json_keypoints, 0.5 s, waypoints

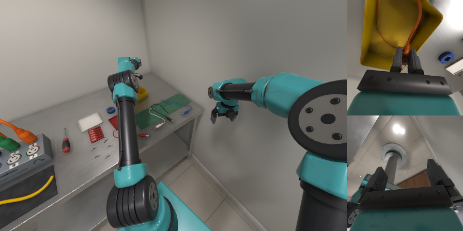R 551 158 150, 0 0 -100, 77 -64 0, 94. L 460 861 80, -9 -12 -99, -94 -32 12, 17. Camera 31 53 650, 53 46 -72, 65 -76 0
{"right": {"points": [550.8, 158.3, 270.0, 507.2, 194.9, 150.0, 594.5, 121.7, 150.1]}, "left": {"points": [470.2, 875.3, 198.9, 442.3, 855.5, 82.4, 476.7, 867.4, 78.0]}}

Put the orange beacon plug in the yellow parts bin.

{"right": {"points": [550.8, 158.6, 270.0, 507.1, 195.2, 150.0, 594.5, 122.0, 150.0]}, "left": {"points": [486.8, 888.1, 156.5, 469.1, 875.6, 38.0, 489.0, 875.1, 36.8]}}
